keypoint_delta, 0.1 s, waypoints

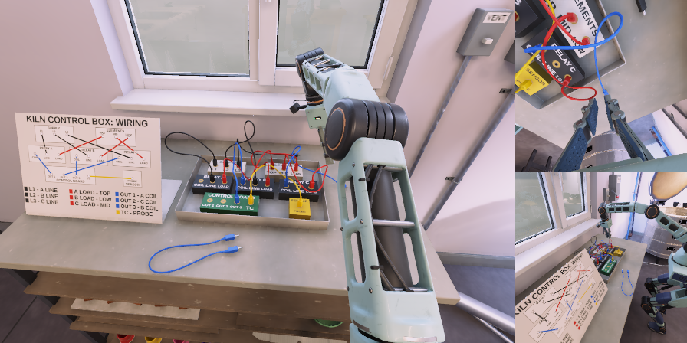R 226 463 644, 32 94 -12, 35 0 94, 17. Base. Camera 588, 0 63 77, 100 0 0

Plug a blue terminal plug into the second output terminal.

R502552503511496497509496507 B500499500
